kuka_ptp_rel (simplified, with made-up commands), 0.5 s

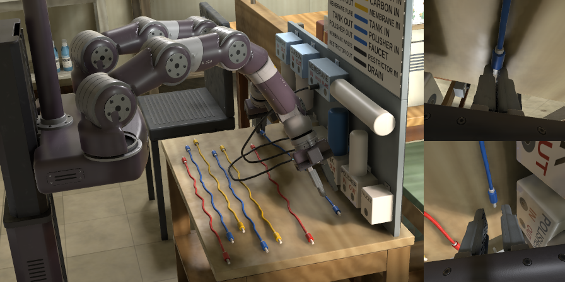R joints -21 69 11 65 -51 39 156, 591 -103 64, 29 -41 -86, 95 1 32, 22. L joints 19 85 2 52 -38 36 101, 574 451 17, 6 40 -91, -100 1 -6, 7. Torso joints 766. Base. Camera 7 -1563 903, 18 90 -40, 97 -22 -6

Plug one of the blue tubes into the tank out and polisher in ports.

L: PTP_REL {A1 -3.77, A2 -7.38, A3 1.38, A4 5.77, A5 0.51, A6 3.43, A7 2.10}
L: GRIP(21.8)
